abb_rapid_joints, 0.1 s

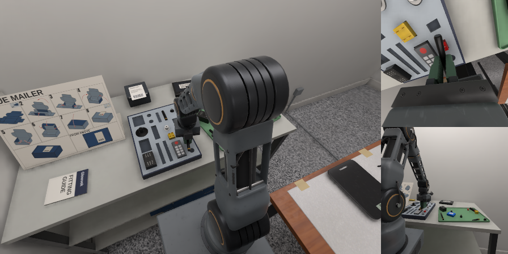R joints 0 13 127 -1 40 14, 411 -4 85, 0 -1 -100, -23 -97 1, 10. Torso joints 469. Base. Head -21 50. Camera 12 138 672, 60 -23 -77, -36 -93 0
MoveAbsJ [0.4,13.5,126.8,-0.7,39.8,13.8], vmax, fine, tool0;
g_MoveTo 10.2;
Set_torso [468.6];
Set_base [0.0,0.0,0.0];
Set_head [-21.3,50.3];

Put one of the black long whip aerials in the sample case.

MoveAbsJ [-7.2,15.3,125.1,0.3,39.8,10.0], vmax, fine, tool0;
g_MoveTo 0.0;
Set_base [0.2,0.0,0.0];
